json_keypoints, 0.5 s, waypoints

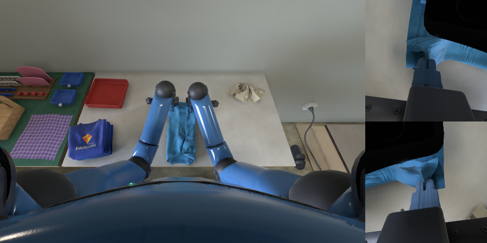R 535 -61 111, 30 -2 -95, 95 -5 30, 2. L 543 65 110, 30 -1 -95, -95 4 -30, 2. Base. Camera 95 0 785, 47 0 -88, 1 -100 0
{"right": {"points": [499.3, -58.4, 225.6, 524.4, -60.5, 107.8, 545.7, -61.5, 114.5]}, "left": {"points": [506.8, 67.1, 224.7, 531.8, 65.8, 106.8, 553.2, 64.9, 113.5]}, "base": [0.0, 0.0, 0.000]}

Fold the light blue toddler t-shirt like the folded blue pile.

{"right": {"points": [434.9, -56.4, 241.6, 474.3, -58.6, 127.6, 496.1, -59.5, 137.7]}, "left": {"points": [441.1, 68.9, 239.3, 480.3, 68.1, 125.2, 502.2, 67.2, 135.3]}}
